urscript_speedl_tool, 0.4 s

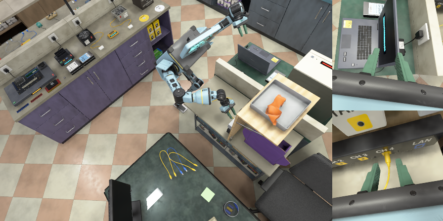R 309 1487 684, 45 75 -48, -74 1 -67, 34. L 458 1273 1314, 35 74 -57, -86 1 -51, 34. Base. Camera 1677, -13 88 45, 99 14 0

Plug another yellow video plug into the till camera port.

speedl(in_tool([-0.076, 0.001, -0.135, -0.43, 0.01, 0.48]), a=5) # right
rq_move(177) # right
speedl(in_tool([0.000, 0.000, 0.000, 0.00, 0.00, 0.00]), a=5) # left
rq_move(175) # left
set_base([0.000, 0.000, 0.000])
